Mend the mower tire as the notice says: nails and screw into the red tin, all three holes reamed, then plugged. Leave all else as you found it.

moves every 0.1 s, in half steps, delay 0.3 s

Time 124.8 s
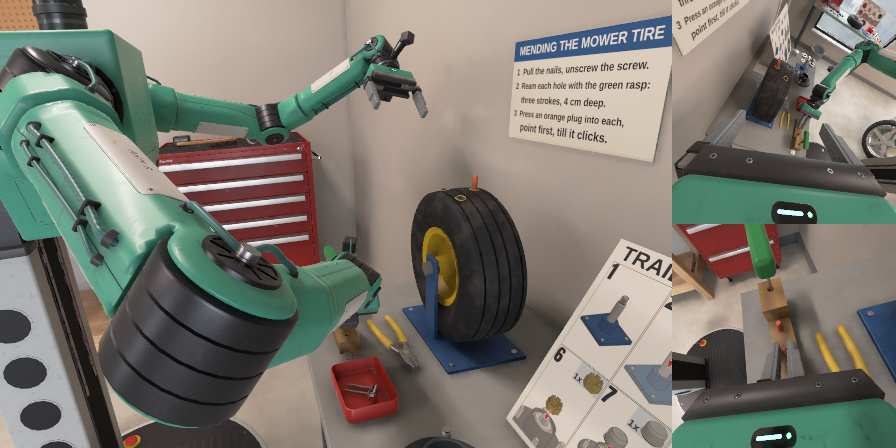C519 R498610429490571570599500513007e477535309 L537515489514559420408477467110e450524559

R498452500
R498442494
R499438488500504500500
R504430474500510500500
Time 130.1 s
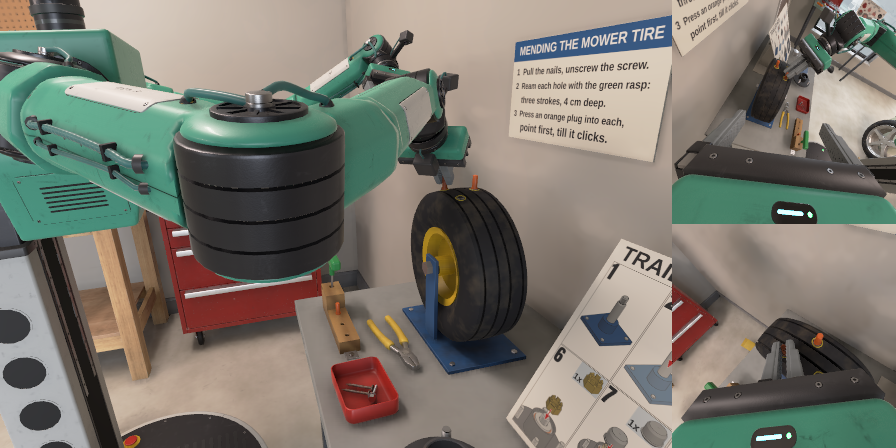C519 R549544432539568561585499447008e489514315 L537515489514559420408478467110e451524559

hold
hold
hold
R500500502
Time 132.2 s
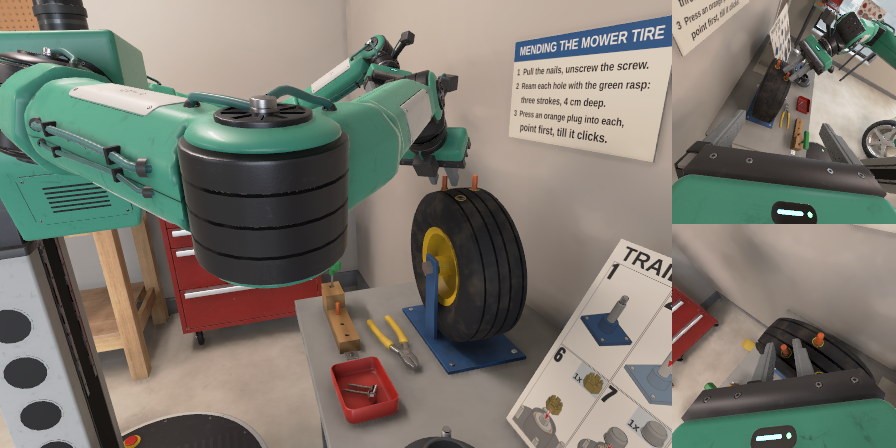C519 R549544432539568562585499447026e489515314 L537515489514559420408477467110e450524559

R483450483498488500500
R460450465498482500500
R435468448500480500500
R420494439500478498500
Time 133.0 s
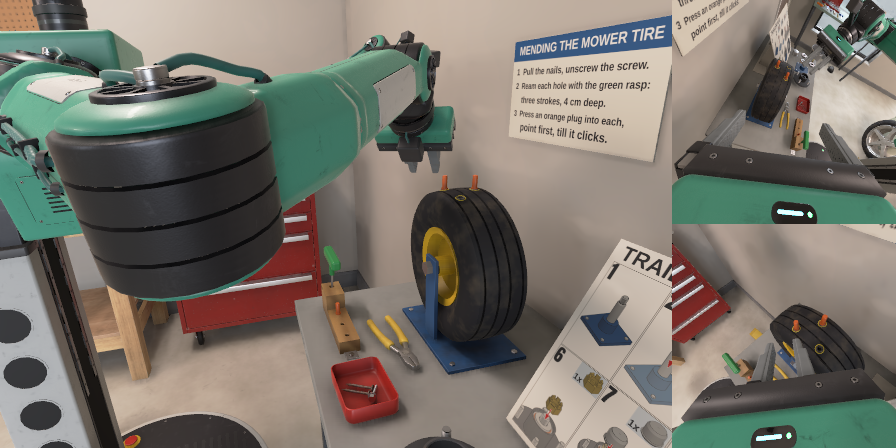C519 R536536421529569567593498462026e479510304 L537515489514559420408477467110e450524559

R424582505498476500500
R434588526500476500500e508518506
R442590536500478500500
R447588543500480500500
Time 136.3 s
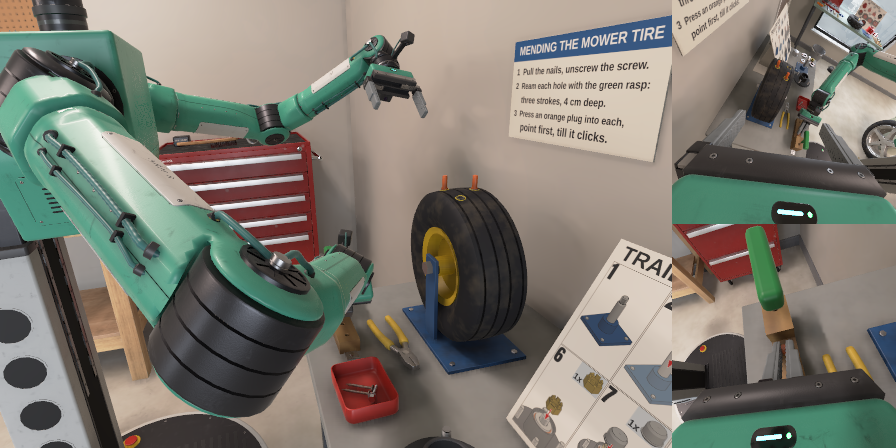C519 R496610438490570570599500513006e481539315 L537515489514559420408477467110e450524559

R498440492500502500500
R501434480498506500500
R504426466500512500500
R509414454500516500500e475440452
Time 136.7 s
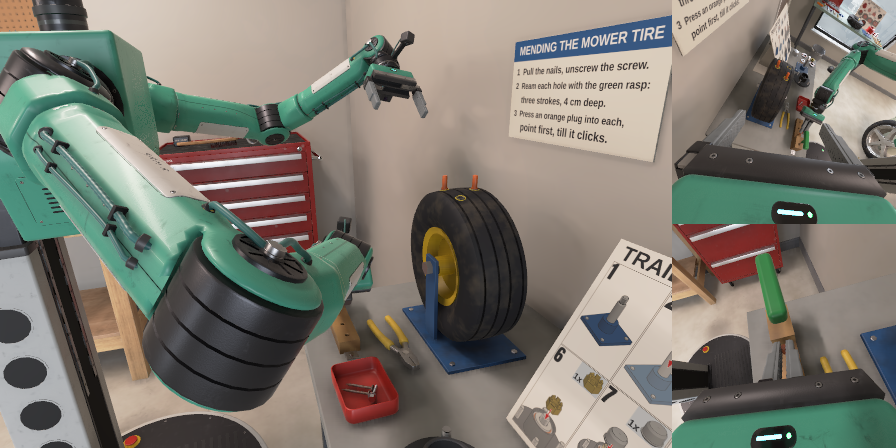C519 R496602438491570570599500513006e481537314 L537515489514559420408477467110e450524559

R517404449500518500500
R523400453500518500500
R530398462500518500500
R538396466500518500500
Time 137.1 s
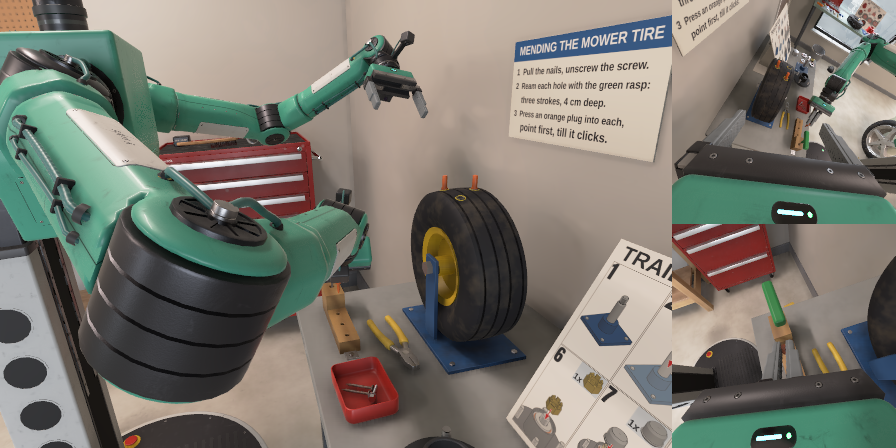C519 R498586430497571571600500504006e477527306 L537515489514559420408477468110e450524559

R544398473500518500500
R546396475500520500500
R546394475500520500500
R546396475500520500500
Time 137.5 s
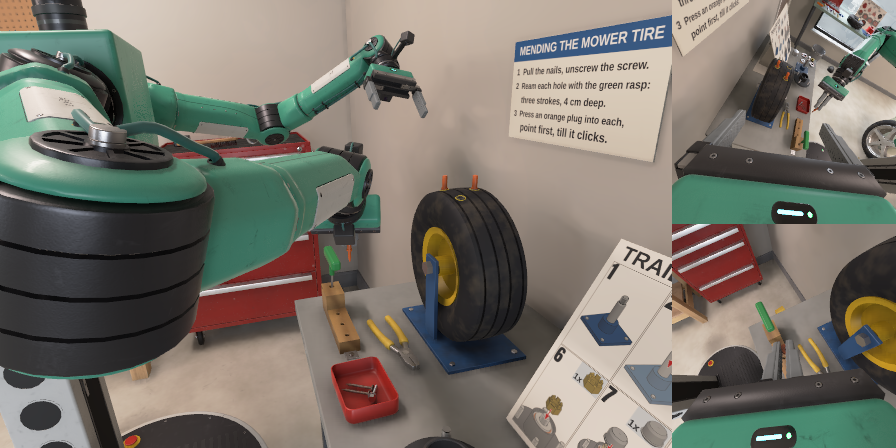C519 R505565422507571570600500490006e470516298 L537515489514559420408477467110e450524559

R550396475500520498500
R561408482500520498500
R579422489500522500500e531486520
R596442500500524500500
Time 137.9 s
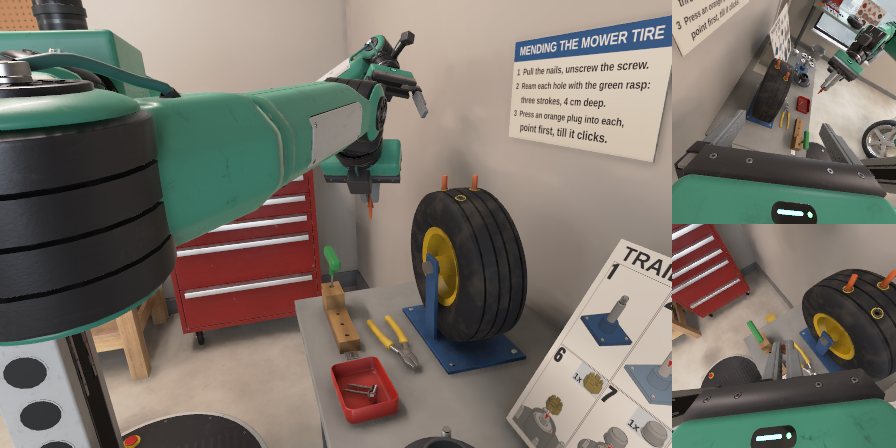C519 R515543417517571569597501476006e467510295 L537515489514559420408477467110e450524559

R608466511500522500500
R607490519500522500500
R601508522498520498500
R575522519498518498500
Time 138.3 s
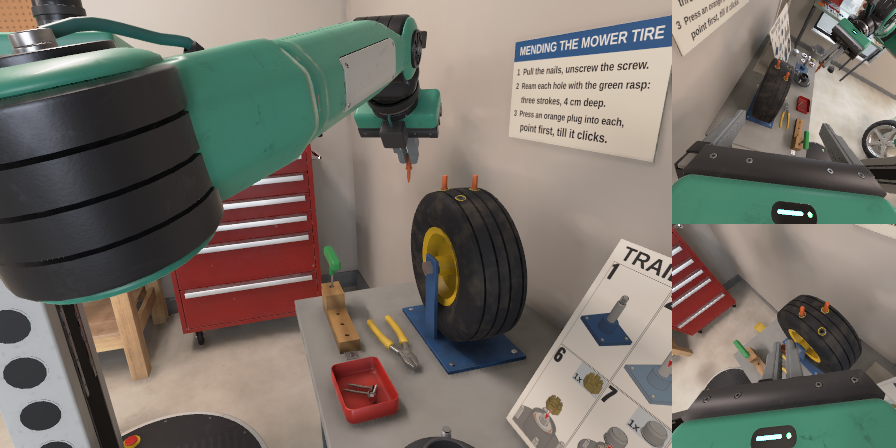C519 R533529414527571565592501461006e472507298 L537515489514559420408477467110e451525559

R541536511500514498500
R514536503500510498500
hold
R498502500
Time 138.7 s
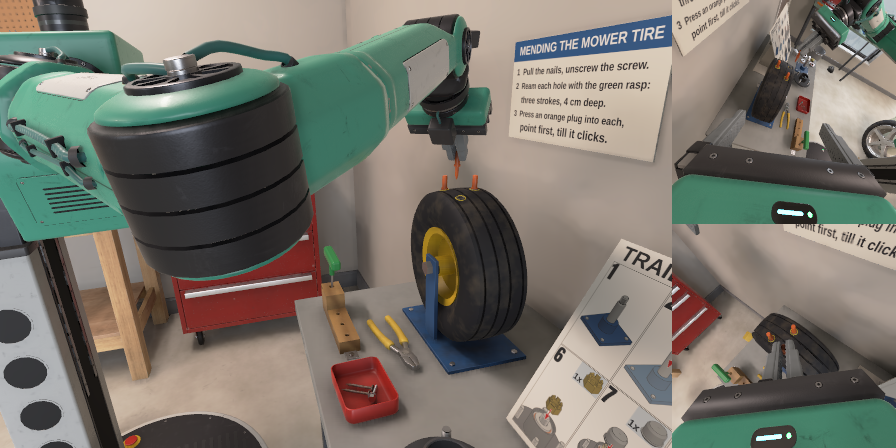C519 R552531418536571561586501449006e483509307 L537515489514559420408477467110e451525559

hold
hold
R498502502
R496506502
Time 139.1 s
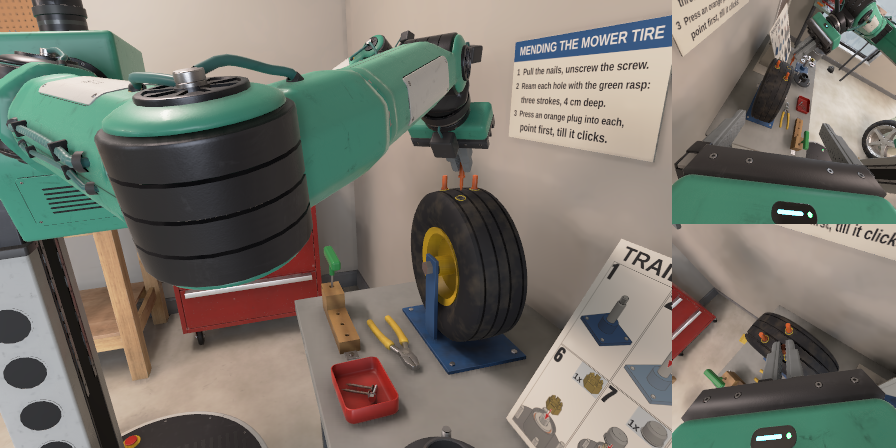C519 R553535418538571560584500446007e483511307 L537515489514559420408477467110e450525559

R496508500
R496510500
R498510500
R498510502
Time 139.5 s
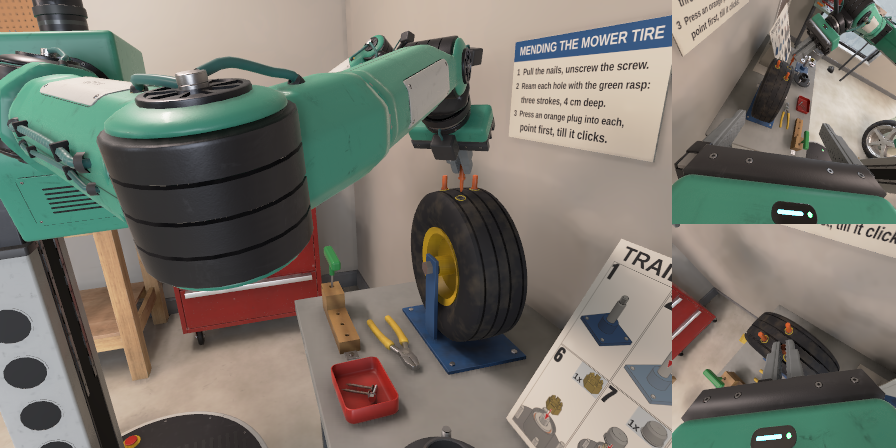C519 R553537418538571560585500447007e483511307 L537515489514559420408477467110e450525559

R498510502
R496510502
R498514502
R500516502
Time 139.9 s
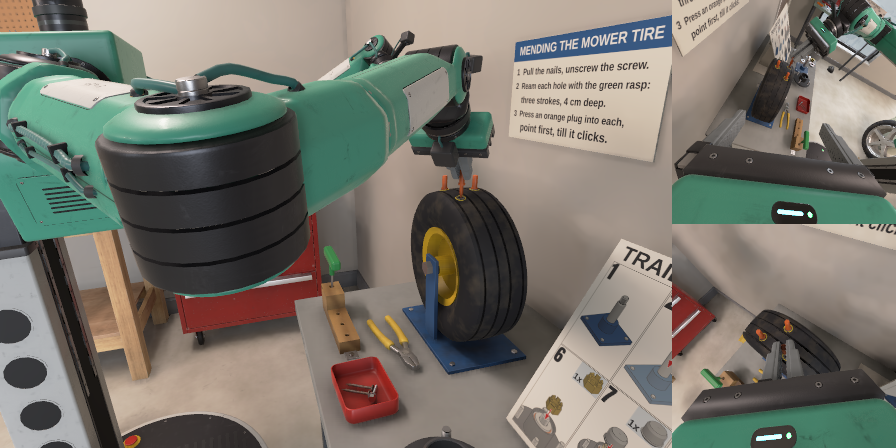C519 R553539418538571560584500447007e482512307 L537515489514559420408477467110e450525559

R498514502
R498514502e502500502
R498518502e504502504
R498522504e506504506
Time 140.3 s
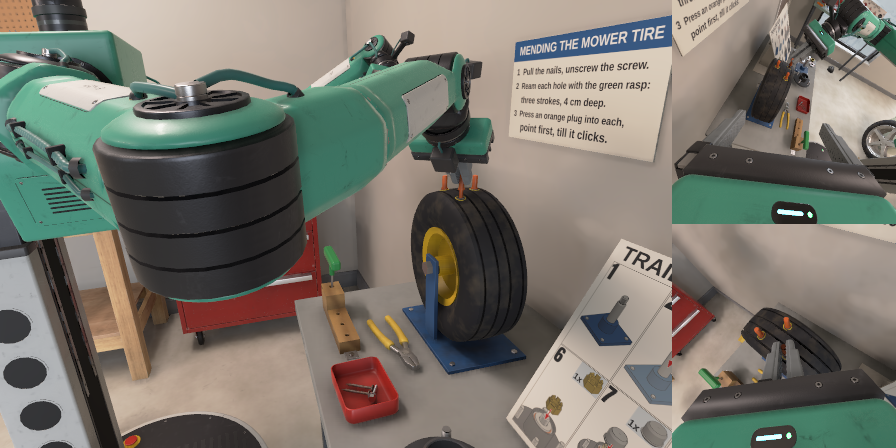C519 R553541418538571560585500447007e482512307 L537515489514559420408477467110e451525559

R498524504
R498524504
R498528504
R498532504
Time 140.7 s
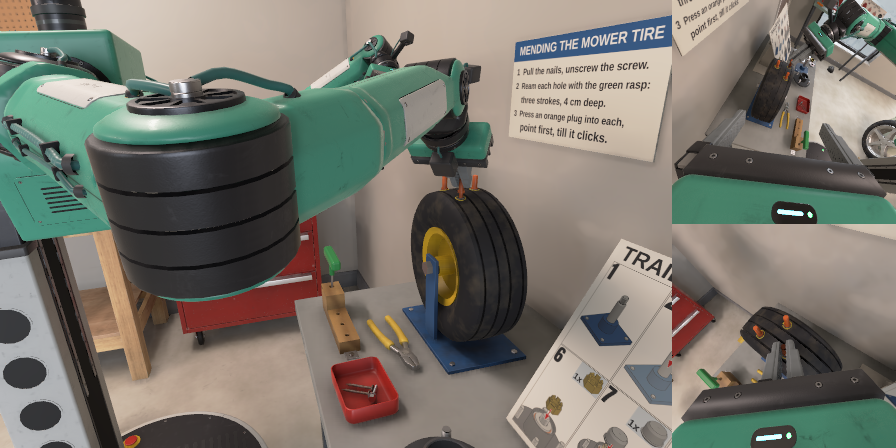C519 R553542417539570560584499446007e482512306 L537515489514559420408477467110e450525559

R500536504
R500538504
R500540504
R500540504
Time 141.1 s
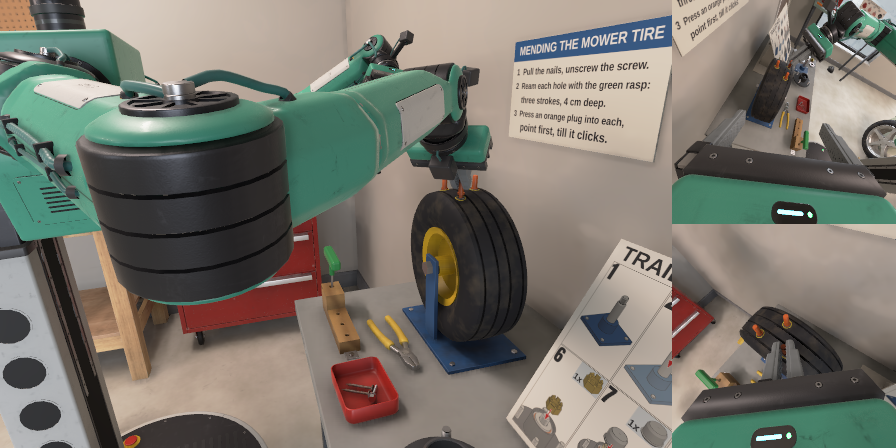C519 R552543417539569561584499446007e481512306 L537515489514559420408478467110e451524559

R500500502500500500500
R500500502498500504500
hold
R500500504498500500500
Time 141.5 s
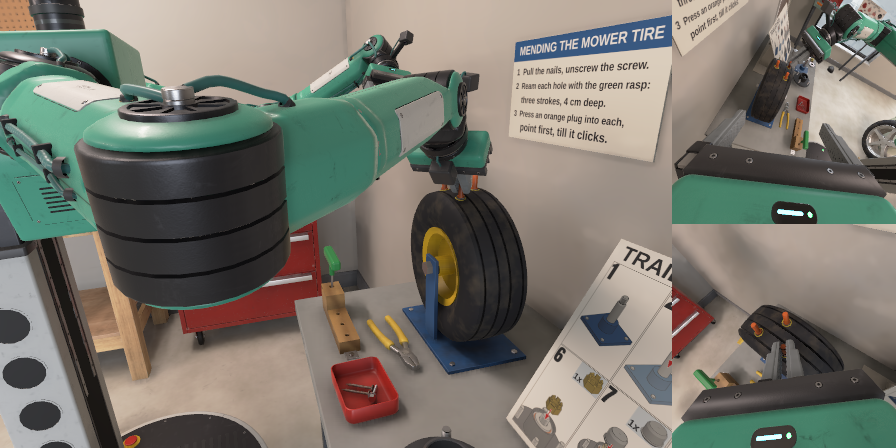C519 R552544417540568561584499446007e481513306 L537515489514559420408478467110e451524559

hold
L498500502
hold
R498502504496500502500
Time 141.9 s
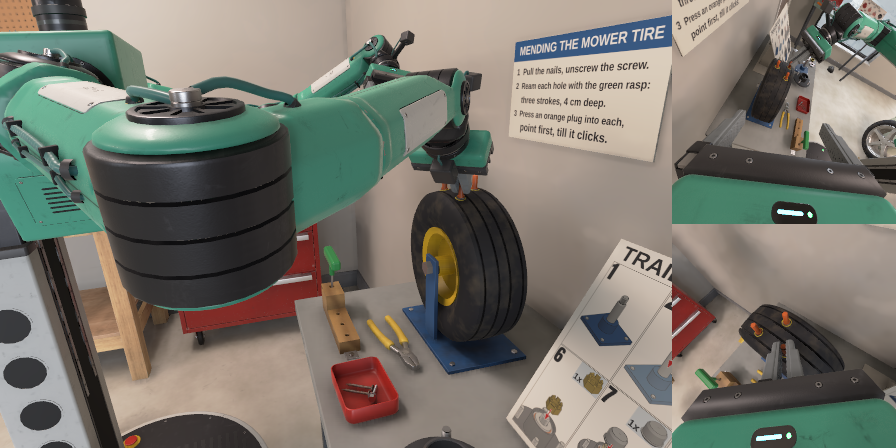C519 R553544417538569561585500447007e481513306 L537515489514559420408477467110e451524559

R498504504
R498506504
hold
hold
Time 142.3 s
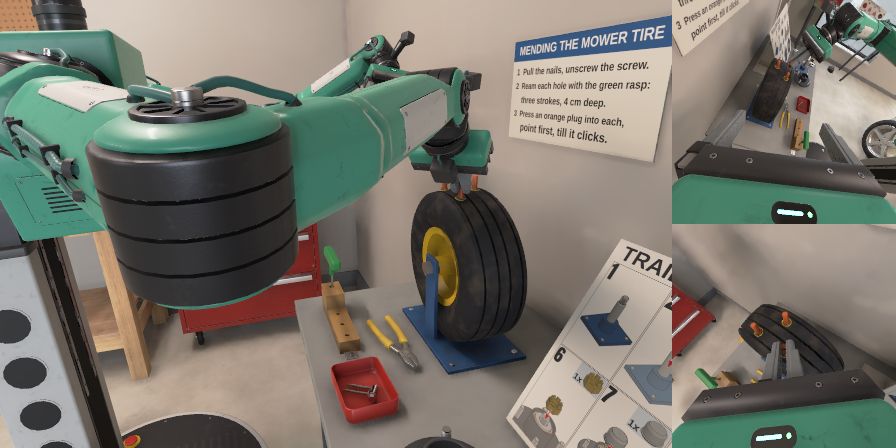C519 R553544417538570560584500447007e481513306 L537515489514559420408477467110e450524559

R498498502500500500500
hold
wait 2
R498498502500500500528
hold
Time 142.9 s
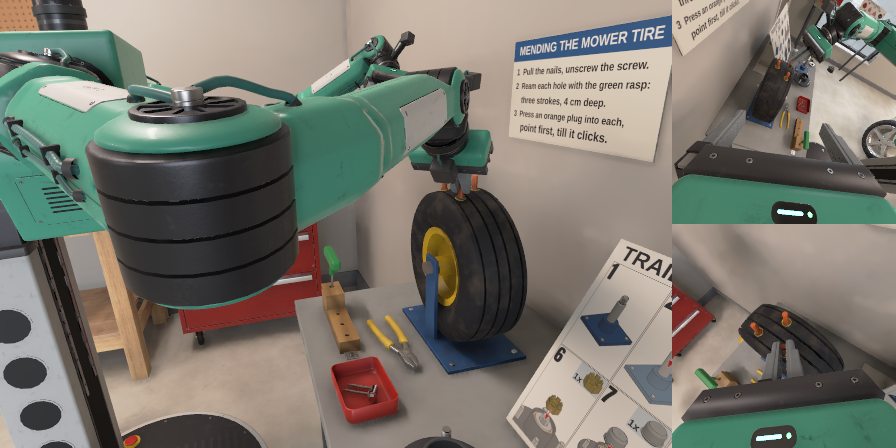C519 R553544417538570560584500446007e481513306 L537515489514559420408477467110e450525559

hold
hold
R496494500
R491476491498500500500
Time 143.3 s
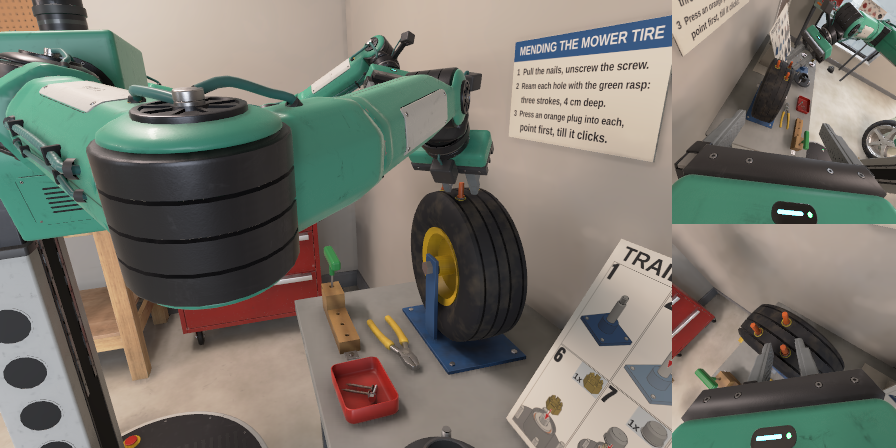C519 R553544417538570561584500446035e481513306 L537515489514559420408477467110e450524559

R483454481
R474432464
R465422450
R461420444
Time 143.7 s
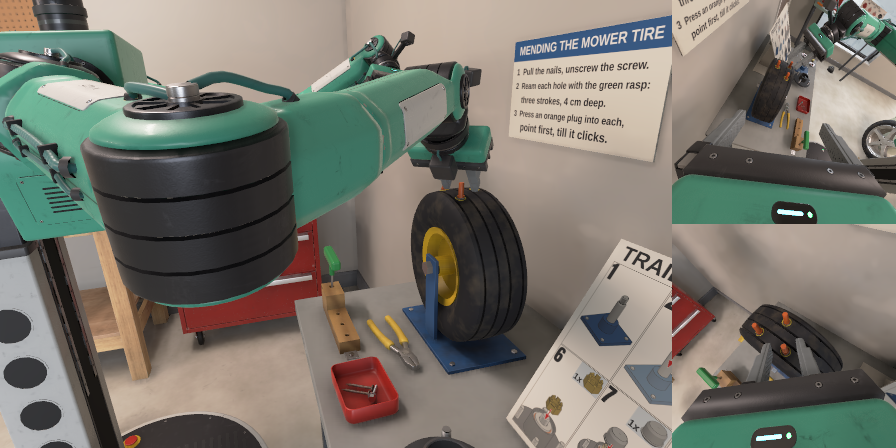C519 R552542416538570560584500446035e481512306 L537515489514559420408477467110e450524559

R461430448
R469444458
R476456466
R485476481
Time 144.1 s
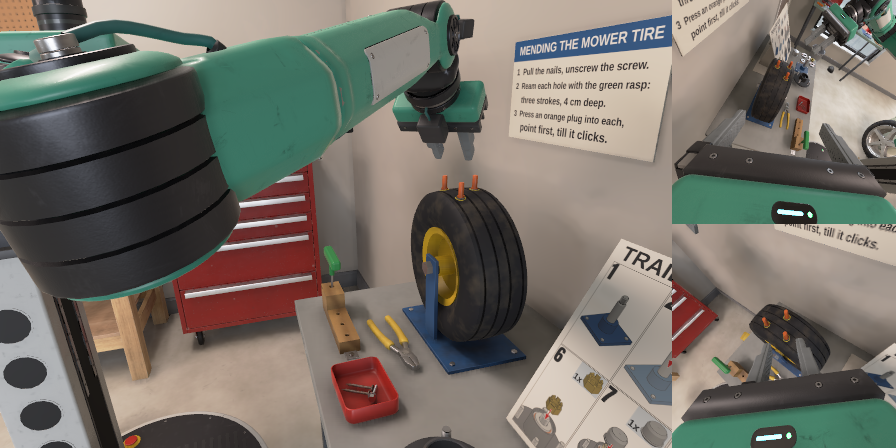C519 R545526406538570560584500446035e473507299 L537515489514559420408477467110e450525559

R492490494
hold
hold
hold
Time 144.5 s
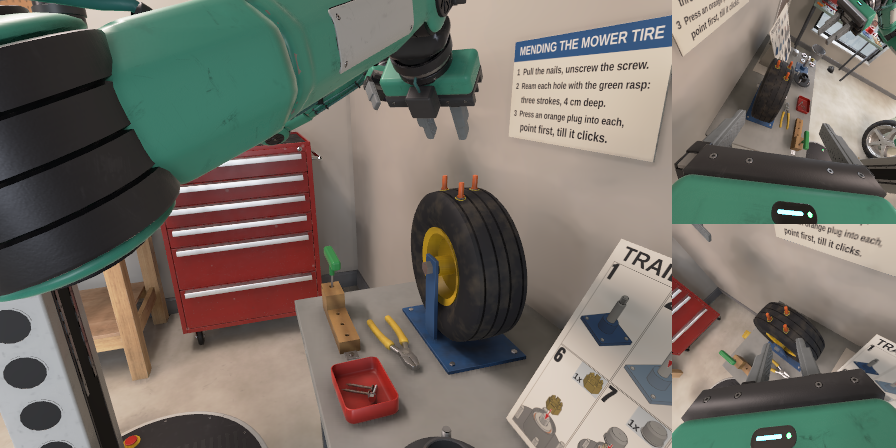C519 R541519400538570560584500446035e467504294 L537515489514559420408477467110e450525559

hold
hold
hold
hold
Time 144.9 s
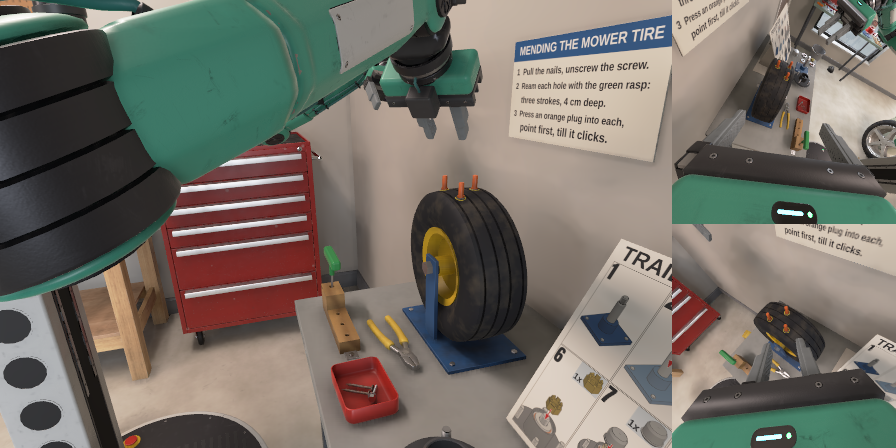C519 R541519400538570560584500446035e467504294 L537515489514559420408477467110e450524559

hold
hold
hold
hold
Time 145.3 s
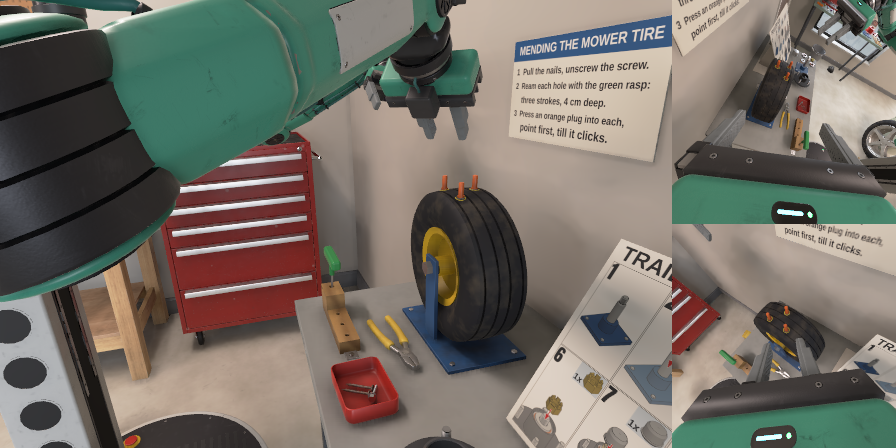C519 R541519400538570560584500446035e467504294 L537515489514559420408477467110e450524559

done
